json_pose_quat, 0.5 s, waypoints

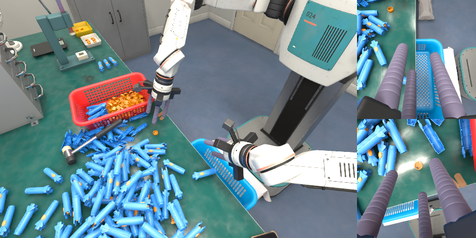R 733 -191 855, 34 2 -94, 38 -92 12, 60. L 645 61 885, 1 -77 -64, -98 -14 15, 42. Camera 932 310 1439, -34 -56 -75, -84 54 -2
{"right": {"position": [0.733, -0.191, 0.855], "rotation": [0.026, 0.965, 0.200, 0.170], "gripper": 0.060}, "left": {"position": [0.645, 0.061, 0.885], "rotation": [0.327, 0.704, -0.569, 0.269], "gripper": 0.042}}

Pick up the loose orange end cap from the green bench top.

{"right": {"position": [0.732, -0.187, 0.843], "rotation": [0.023, 0.965, 0.198, 0.172]}, "left": {"position": [0.625, 0.058, 0.920], "rotation": [0.453, 0.630, -0.512, 0.370]}}
